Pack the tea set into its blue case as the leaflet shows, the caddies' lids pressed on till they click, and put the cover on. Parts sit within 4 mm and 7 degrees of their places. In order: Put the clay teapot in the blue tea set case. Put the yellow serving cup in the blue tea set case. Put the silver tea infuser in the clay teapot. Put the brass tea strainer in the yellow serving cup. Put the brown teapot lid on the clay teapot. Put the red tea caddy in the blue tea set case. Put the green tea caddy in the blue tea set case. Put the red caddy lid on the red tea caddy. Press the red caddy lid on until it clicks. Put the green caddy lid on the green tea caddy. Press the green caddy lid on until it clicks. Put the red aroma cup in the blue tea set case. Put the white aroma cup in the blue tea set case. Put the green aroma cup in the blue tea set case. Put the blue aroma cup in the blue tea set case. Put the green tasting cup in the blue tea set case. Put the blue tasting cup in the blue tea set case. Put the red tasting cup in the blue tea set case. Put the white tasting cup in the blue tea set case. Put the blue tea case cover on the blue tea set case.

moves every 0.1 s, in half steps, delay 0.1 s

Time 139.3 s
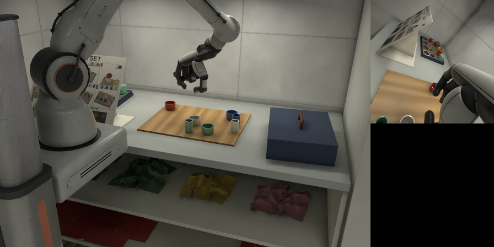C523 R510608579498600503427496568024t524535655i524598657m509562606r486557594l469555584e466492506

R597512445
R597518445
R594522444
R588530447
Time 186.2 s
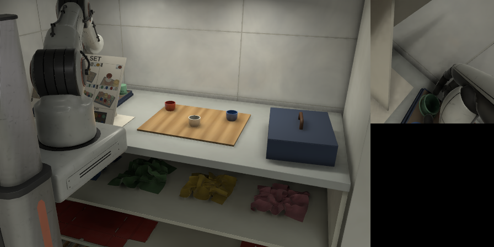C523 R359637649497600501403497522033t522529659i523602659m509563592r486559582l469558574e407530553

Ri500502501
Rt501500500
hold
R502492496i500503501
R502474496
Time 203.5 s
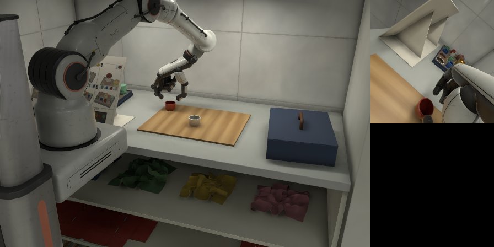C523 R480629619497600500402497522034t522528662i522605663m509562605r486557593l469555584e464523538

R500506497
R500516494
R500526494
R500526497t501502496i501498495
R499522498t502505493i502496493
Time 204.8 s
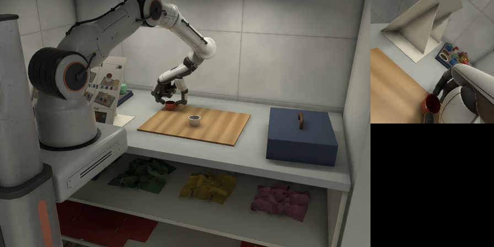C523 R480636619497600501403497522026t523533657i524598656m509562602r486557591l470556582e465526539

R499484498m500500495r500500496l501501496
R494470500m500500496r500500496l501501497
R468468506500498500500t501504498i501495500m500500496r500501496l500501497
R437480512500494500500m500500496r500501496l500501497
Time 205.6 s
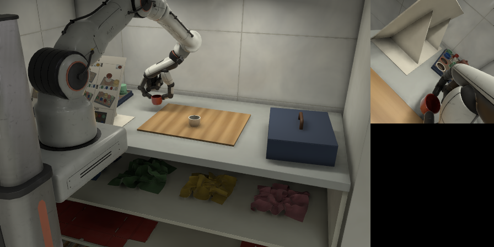C523 R457630624498600500401497513025t524534655i524597657m509563592r486558582l469559574e453519542

R393496522500484500500
R396494522501484502500
R395494521500484503500
R395494521500484503500
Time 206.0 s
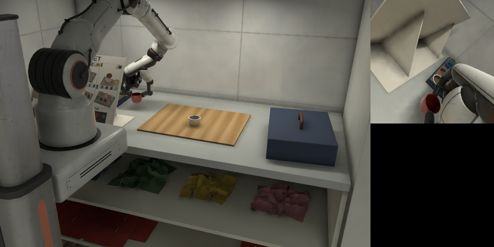C523 R434630629498600499400498501025t524534655i524597657m509563592r485560582l469559574e442519546

R395496521501484502500
R397496521501484502500
R399496520501486502500
R400494521501488502500
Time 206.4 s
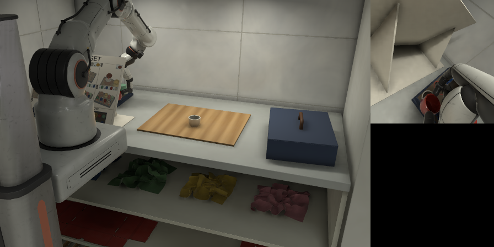C523 R414629634498600499401498490025t524534655i524597657m509563592r485560582l469559574e431523551

R415496517501490502500
R431500514501492502500
R454506507
R474510503
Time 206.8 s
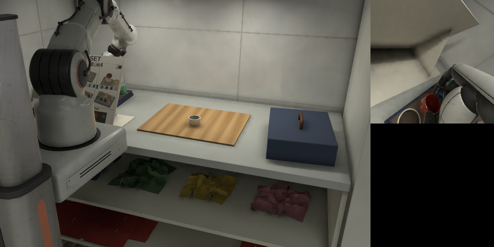C523 R396630638498600498402498483025t524534655i524597657m509563592r485560582l469559574e423528553

R490506501503500503500
hold
hold
hold
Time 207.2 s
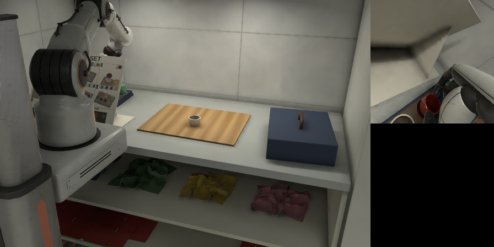C523 R393631638497600499402497483025t524534655i524597657m509563592r485560582l469559574e423529554

hold
hold
R503498497
hold
hold
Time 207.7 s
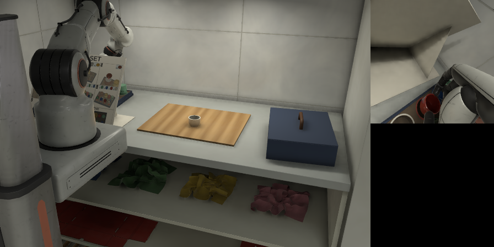C523 R394631639497600499402497483025t524534655i524597657m509563592r485560582l469559574e423529554

R502496496
hold
hold
R499504498
R496508498
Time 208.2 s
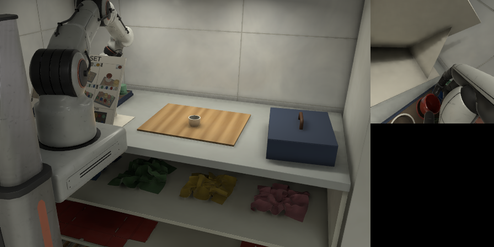C523 R394631638497600499402497483025t524534655i524597657m509563592r485560582l469559574e423529554

R496514498
R499516498
R500516497
R502514499
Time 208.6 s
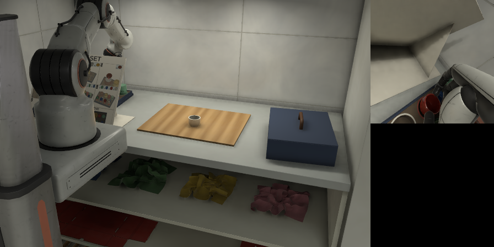C523 R393635638497600499402497483025t524534655i524597657m509563592r485560582l469559574e423531555

R502510499
R502506499t500503499i500497498
R500500497t500501500i500499500
Rt500499500i500501500
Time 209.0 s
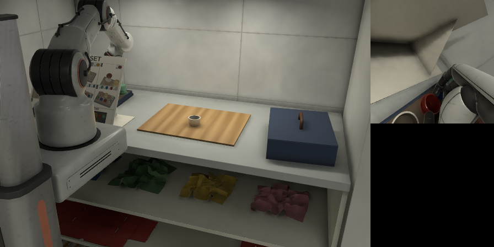C523 R393637639497600499402497483026t524533655i524597657m509563592r485560582l469559574e423533555

Rt500499500i500501500
Rt500498500i500502500
Rt500498501i500502500
Rt498496504i499506503m500499502r500499502l500499502
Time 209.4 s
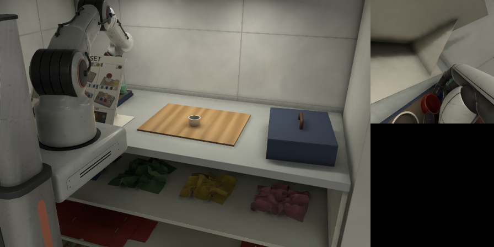C523 R393637639497600499402497483030t524531656i524600657m509563592r485560582l469559574e423532555

Rt497498504i499504503m500499507r500500504l501498505
Rt499499502m500500508r500499505l500499505
Rt500501501m500500508r500500505l500500504
Rm500499506r500501504l500500504
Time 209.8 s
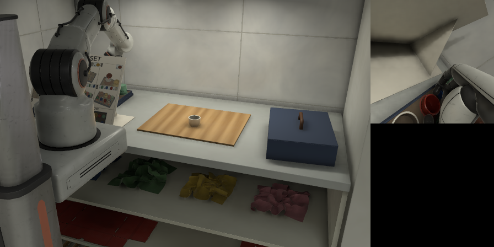C523 R393637639497600499402497483032t522529659i523603660m509562602r486559588l469557580e423532555

Rt500500501i499500500m500499504r500500503
Rm500500503r500500503l501500502
R500496497r500499502l501500502
R502480496r500499502l501499502
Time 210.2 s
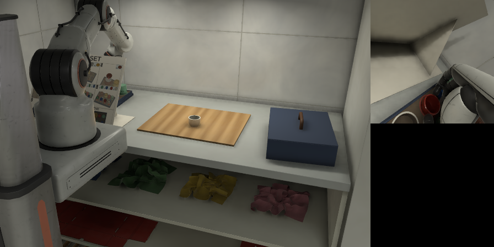C523 R393637639497600499402497483032t522529660i522603660m509562605r486559592l469557583e423532555

R508464494t499499502i499502503
R533458483500504500500r500499502
R560466465500510500500t500499502
R582476455500514500500
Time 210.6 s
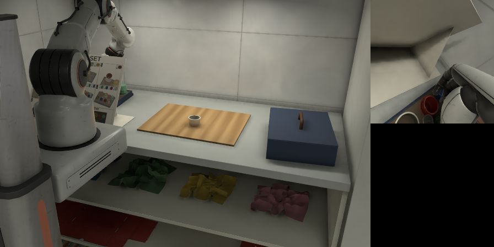C523 R402629634497600500401497488035t522528662i522606663m509562606r486557594l470556584e426522551

R594488447500516500500
R600494445498518501500
R600496445497518500500
R600498445499520498500
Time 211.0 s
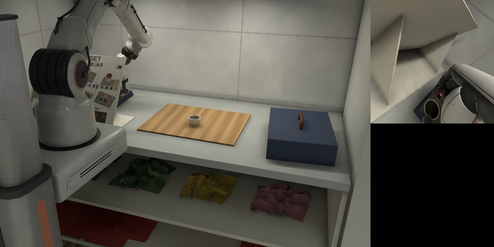C523 R421628624497600501400497500035t522528662i522605663m509562606r486557594l470556584e436510543

R596498446499522498500
R597496445497524500500
R598498446497524500500
R600498445499524498500
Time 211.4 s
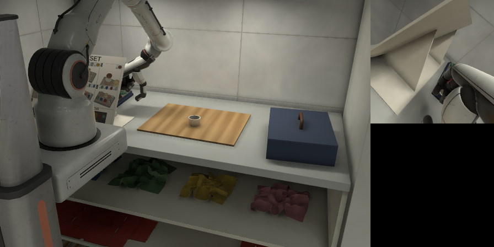C523 R442628612497600501402496518035t522528662i522605663m509562606r486557594l470556584e446503534

R597498445499524498500
R598496446499524498500
R598498446499524498500
R597498447499524498500
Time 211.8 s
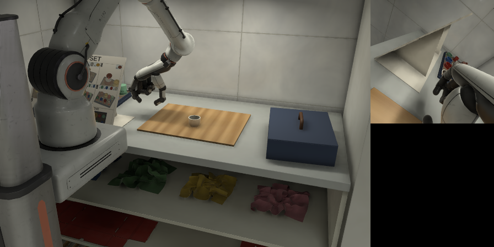C523 R464628600497600502407496536035t522528662i522605663m509562606r486557594l470556584e455498525

R596498446499522498500
R597498445499522498500
R596498446499520498500
R596498446499518498500
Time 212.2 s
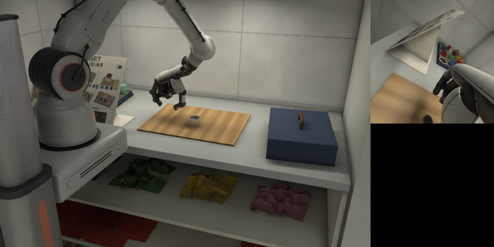C523 R487627587497600502415496553035t522528662i522605663m509562606r486557594l470556584e464497517

R594498447499516498500
R580500456497512497500
R567502465497510497500
R545508475499506498500
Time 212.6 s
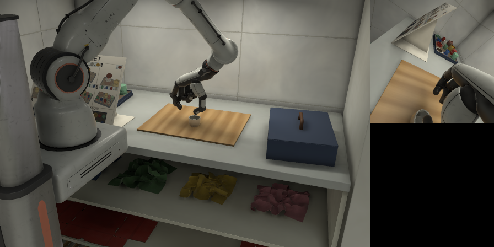C523 R503628579497600502420496560035t522528662i522605663m509562606r486557594l470556584e471499512

R526512484499504498500
R509508492
hold
hold
